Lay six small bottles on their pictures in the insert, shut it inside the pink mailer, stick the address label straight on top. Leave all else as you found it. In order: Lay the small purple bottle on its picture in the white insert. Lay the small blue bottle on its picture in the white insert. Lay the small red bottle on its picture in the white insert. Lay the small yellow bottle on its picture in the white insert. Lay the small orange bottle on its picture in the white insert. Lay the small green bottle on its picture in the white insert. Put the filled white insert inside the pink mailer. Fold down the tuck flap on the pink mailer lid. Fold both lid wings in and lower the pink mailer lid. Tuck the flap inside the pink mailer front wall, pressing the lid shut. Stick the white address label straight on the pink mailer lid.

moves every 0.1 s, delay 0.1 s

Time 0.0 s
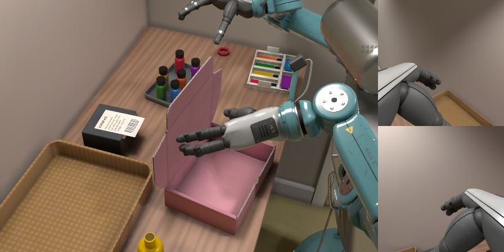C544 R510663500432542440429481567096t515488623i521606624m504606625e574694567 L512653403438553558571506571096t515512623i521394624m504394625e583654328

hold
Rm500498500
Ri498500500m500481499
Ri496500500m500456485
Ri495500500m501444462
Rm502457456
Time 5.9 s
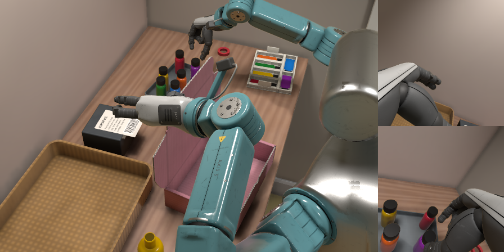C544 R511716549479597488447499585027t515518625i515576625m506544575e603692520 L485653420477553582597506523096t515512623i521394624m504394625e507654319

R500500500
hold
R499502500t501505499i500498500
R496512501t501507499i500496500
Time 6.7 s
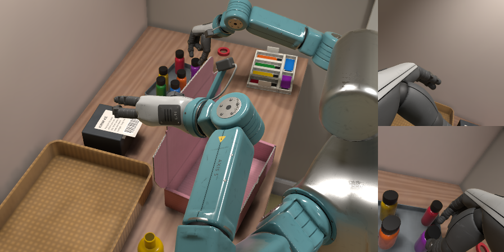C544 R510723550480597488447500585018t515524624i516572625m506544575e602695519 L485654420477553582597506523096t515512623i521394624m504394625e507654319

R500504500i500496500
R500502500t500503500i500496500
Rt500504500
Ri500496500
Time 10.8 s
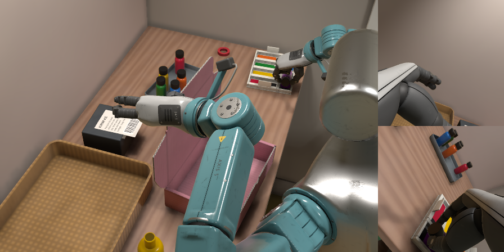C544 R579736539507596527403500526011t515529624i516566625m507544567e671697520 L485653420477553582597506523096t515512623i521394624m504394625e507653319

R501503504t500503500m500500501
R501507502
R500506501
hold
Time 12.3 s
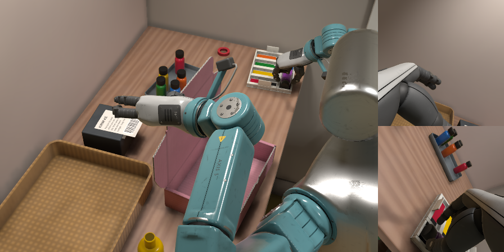C544 R579734541507596527403499526021t515522625i515573626m507544569e671697520 L485653420477553582597506523096t515512623i521394624m504394625e507653319

R473465491501490500500
R459472489501487500500
R451482487501486500500
R447489486501486500500i500499500
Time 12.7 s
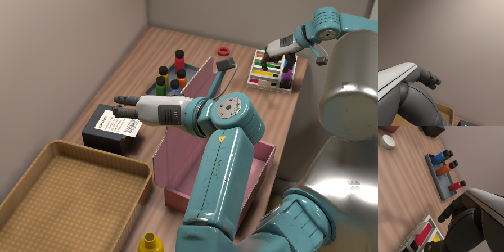C544 R566722537503596529401499512027t515518625i515576626m507544574e661695524 L485653420477553582597506523096t515512623i521394624m504394625e507654319

R446491486501486500500m500500501
R446492486501486500500
R446492487501487500500e449495500
R446493487501487501500e450493496
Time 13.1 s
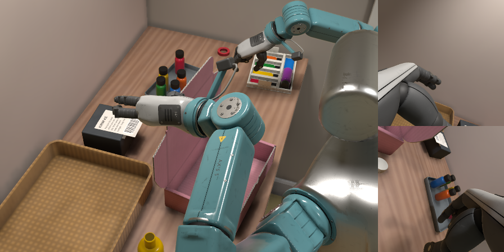C544 R543718531497595530400500491027t515518625i515576626m507544574e638696528 L485653420477553582597506523096t515512623i521394624m504394625e507654319

R446493486501486501500
R446495486501486501500
R445496487501487501500
R445498487501487501500
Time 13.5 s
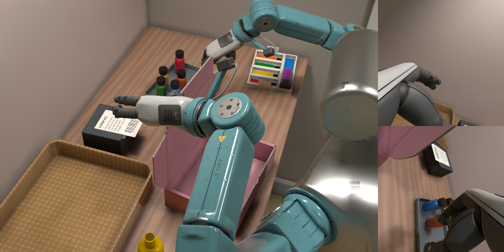C544 R520715526491595530404500472027t515518625i515576626m507544574e617693525 L485654420477553582597506523096t515512623i521394624m504394625e507653319

R447501487501486501500
R456502489501486501500
R467502492501488501500
R482501496501493501500
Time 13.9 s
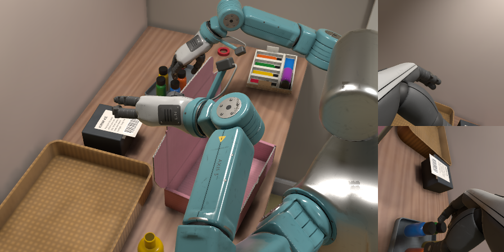C544 R499716521485595528412500453027t515518625i515576626m507544574e596691516 L485654420477553582597506523096t515512623i521394624m504394625e507653319

R494500499501497500500
hold
hold
hold
hold
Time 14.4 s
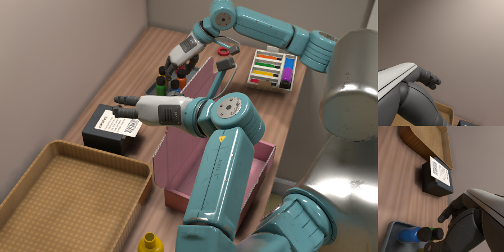C544 R497716520484595528414500449027t515518625i515576626m507544574e591690513 L485653420477553582597506523096t515512623i521394624m504394625e507653319

hold
R500500501
hold
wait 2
R496512502t501506500i500493500
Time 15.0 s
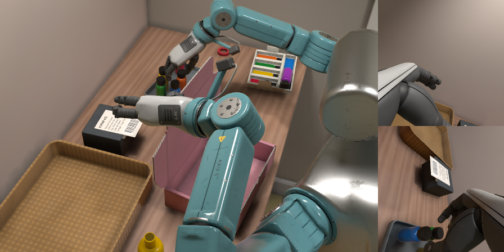C544 R497716520484595528414500449027t515518625i515576626m507544574e591690513 L485653420477553582597506523096t515512623i521394624m504394625e507653319

R492523505
R493523504t501506500i500493500
R497514501t500505499i500492499
R500507500t500505500i500493500
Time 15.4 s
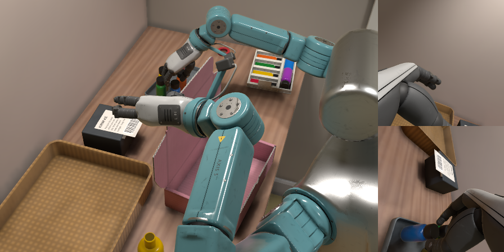C544 R494723522484595528414500449017t516524625i515568626m507544574e589693511 L485654420477553582597506523096t515512623i521394624m504394625e507654319

R501504500t499505500i500493500
R500503500t500499500i500499500
Rt501503499i501495498m500500499
R500502501t501508498i501490497m500500497
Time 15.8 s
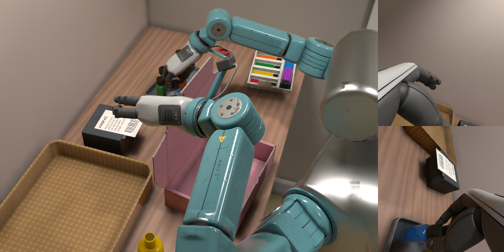C544 R494724521483594528414500449013t515526625i515564626m507544574e590694511 L485653420477553582597506523096t515512623i521394624m504394625e507653319

R501499501t502512497i502488496
R501488500t501511497m500500497
R500475500t501513497i502488497m500500497
R501459500m500500497e497474498
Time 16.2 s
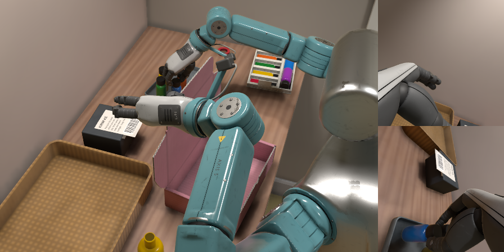C544 R494722522484595528414500449011t516527624i516562625m507544571e590693511 L485654420477553582597506523096t515512623i521394624m504394625e507654319

R505451502500501500500m500500497e500469499
R518457510503505501500m500500497
R532470516506509501500
R543488522508511501500t501512497m500500497
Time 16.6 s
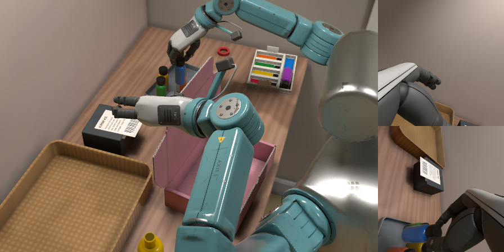C544 R499704524484593532412501453011t516527624i516562626m507544567e591683512 L485653420477553582597506523096t515512623i521394624m504394625e507654319

R547500523508512501500
R548507524508512501500m500500497
R548507524508512501500
R547508523508512500500e546504514
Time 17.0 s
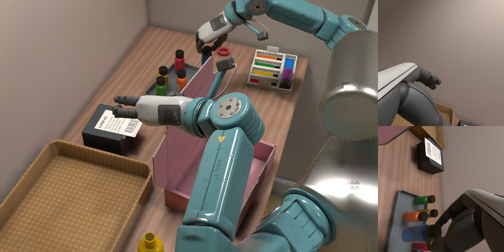C544 R519703534489589545405504470011t516527624i516562626m507544564e610685523 L485653420477553582597506523096t515512623i521394624m504394625e507654319

R547508523508512500500m500501499
R547507524508511500500
R548508525507511501500
R547508525508512501500
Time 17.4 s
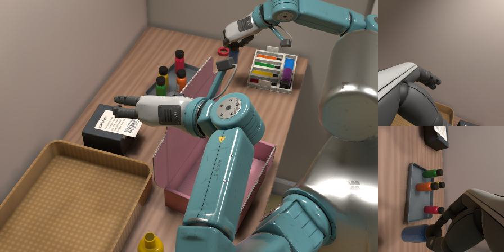C544 R540706545497582557401505487012t516527624i516562626m507545563e629687528 L485653420477553582597506523096t515512623i521394624m504394625e507654319

R547508524508512501500
R547509524508512500500
R547509524508512500500e541502494
R547509524508512500500
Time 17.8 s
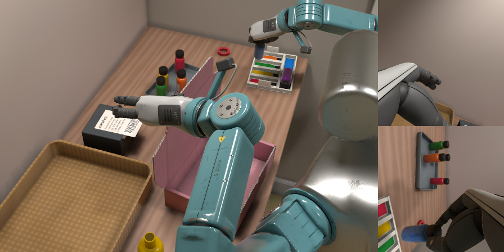C544 R560710555506575565400504505012t516527624i516562626m507545563e648691528 L485653420477553582597506523096t515512623i521394624m504394625e507654319

R547509524508512501500
R546512525508512501500
R543514523507511501500
R530518516505507500500
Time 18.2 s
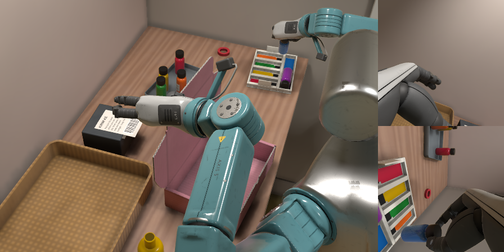C544 R580714566517567572403501522012t516527624i516562626m507545563e664692523 L485654420477553582597506523096t515512623i521394624m504394625e507654319

R516521508
R506515503
hold
R500500500
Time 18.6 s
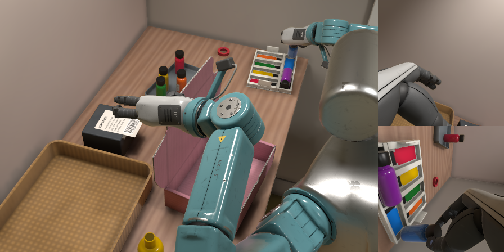C544 R587721569520565573404501526012t516527624i516562626m507545563e672694520 L485653420477553582597506523096t515512623i521394624m504394625e507654319

hold
hold
R499509500t501509498i501491497
R498517498t501507498i501492497
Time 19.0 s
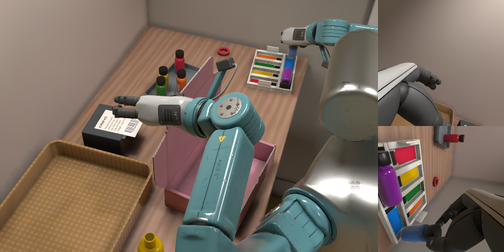C544 R587721569520565573404501526012t516527624i516562626m507545563e672694520 L485653420477553582597506523096t515512623i521394624m504394625e507654319

R496521489t501506499i501494498
R494519480t500505499m500500501
R494521476i501495499m500500502
R495522481t500505499i500496499m500499503
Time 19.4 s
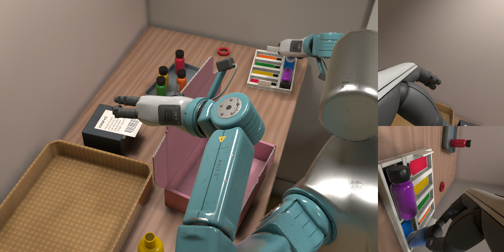C544 R585729564520565573404501526013t516526624i516562625m507545563e671696520 L485653420477553582597506523096t515512623i521394624m504394625e507654319

R499513496
R503503509m500499502
R503506508t501504499m499500502
R500513501
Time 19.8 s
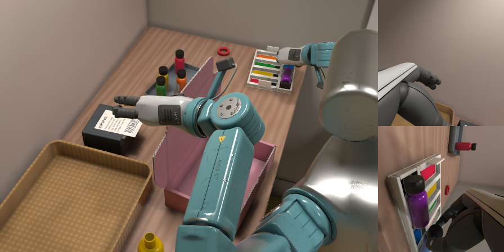C544 R585733563521565573404501526012t515526624i515563625m507544566e670698520 L485653420477553582597506523096t515512623i521394624m504394625e507654319

R500511500m500500502
R501503504
R502503504i501496499
R501506502e501497500
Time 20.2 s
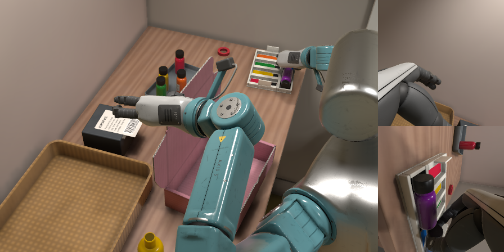C544 R585737563521565573404501526012t516526624i515563625m507544568e670699520 L485653420477553582597506523096t515512623i521394624m504394625e507654319

R500506501
Ri500496499
hold
hold
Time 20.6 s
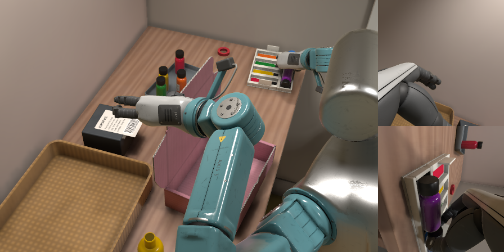C544 R585739564520565573404501526012t516526624i515563625m507544568e671698520 L485653420477553582597506523096t515512623i521394624m504394625e507654319

hold
hold
hold
hold
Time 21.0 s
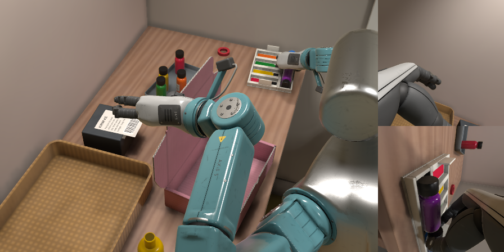C544 R585739564520565573404501526012t516526624i515563625m507544568e670698520 L485653420477553582597506523096t515512623i521394624m504394625e507654319

hold
hold
hold
hold
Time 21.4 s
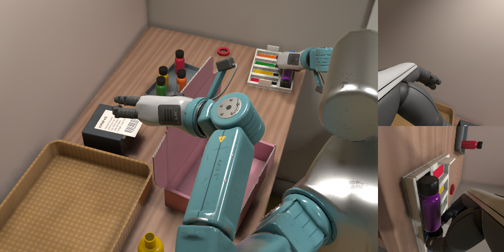C544 R585739564520565573404501526012t516526624i515563625m507544568e670698520 L485653420477553582597506523096t515512623i521394624m504394625e507654319

Rt500503500i501497500
R500499500t500501500i500499500
Rt500499500i500501500
R500498500t500499500
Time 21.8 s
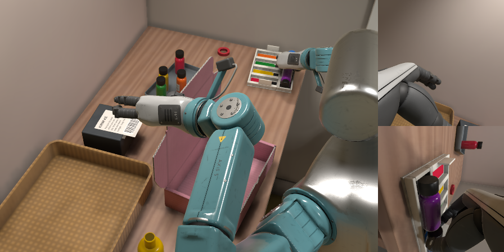C544 R585739564520565573403501526013t516526624i515564626m507544568e670698520 L485653420477553582597506523096t515512623i521394624m504394625e507654319

Rt500498500i500502500
R500496500t500497500i500503500
R500488497t500494500i500507500m500500501
R497478495499499500500t500492500i500510500m500500502
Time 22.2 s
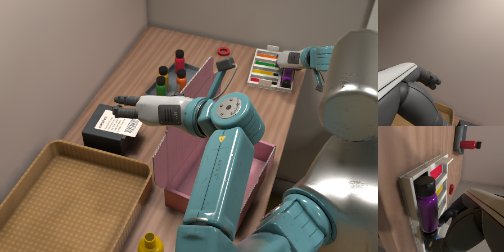C544 R585737563520565573404501526017t515523624i515566626m507544568e671698520 L485653420477553582597506523096t515512623i521394624m504394625e507654319

R484471493498495500500t500495500m500499503
R470468492497491500500t500498500m499500504
R457476494496488500500
R449485495495488500500m500501503
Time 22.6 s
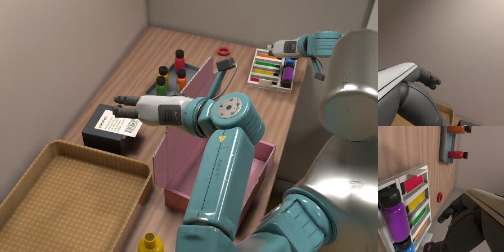C544 R576725561514568572402502518027t515517624i515575626m506543572e667696522 L485653420477553582597506523096t515512623i521394624m504394625e507654319

R446492496495488500500
R445493497496488500500m500500501e456497510
R445494497496488500500
R445494497496488500500
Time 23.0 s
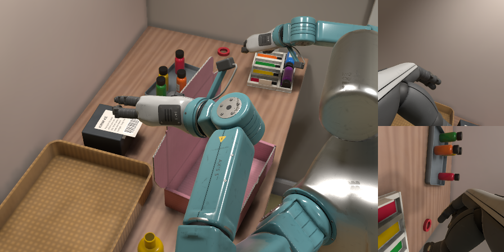C544 R553722559502572569400503500027t515518624i515576626m506544574e649696527 L485654420477553582597506523096t515512623i521394624m504394625e507654319

R446494497496488500500
R446494497496488500500
R445495497495488500500
R445494497496488500500
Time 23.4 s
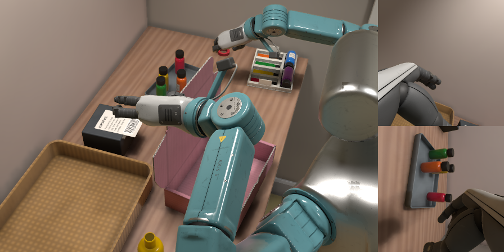C544 R530720558491577563402503483027t515518624i515576626m506544574e630694528 L485653420477553582597506523096t515512623i521394624m504394625e507654319

R446494497496488500500
R447494498496488500500
R456495499496488500500
R467496499496489501500
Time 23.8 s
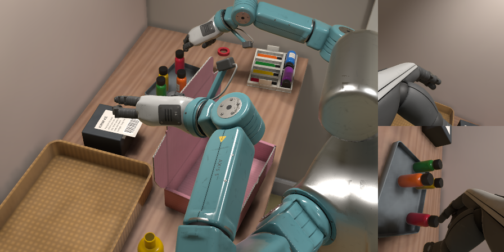C544 R506717556481581555406502465027t515518624i515576626m506544574e607692522 L485653420477553582597506523096t515512623i521394624m504394625e507654319

R483498500498493501500
R494500501
R500500502500500500500
hold
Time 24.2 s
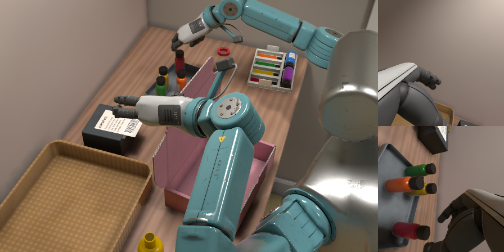C544 R500717556476582551409500458027t515518624i515576626m506544574e596690516 L485653420477553582597506523096t515512623i521394624m504394625e507654319

R500500500
hold
R498507503t500505500i500493500
R492516508
R491520509t500505500i500493500
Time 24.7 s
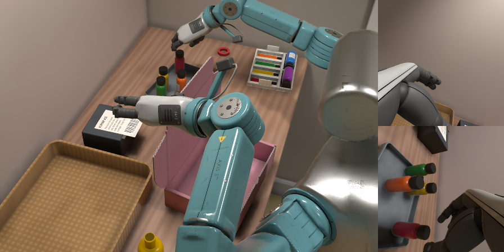C544 R500717557476583551409500458026t515518624i515575626m506544574e595690516 L485653420477553582597506523096t515512623i521394624m504394625e507654319

R495516505t500504500i500493500
R499510501t500504500i500493500
R500506500t500504500i500493500
R500503500t499505500i500493500
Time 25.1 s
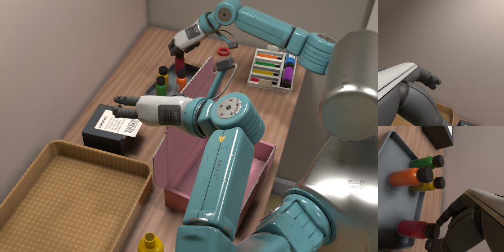C544 R497724559476583551409500458016t516524625i515565626m506544574e591692513 L485653420477553582597506523096t515512623i521394624m504394625e507654319

R500502500t500501500i500496499
Rt500505499i501493498m500500499
R501501501t501510497i502489496m500500497
R501495501t502513497i502487496
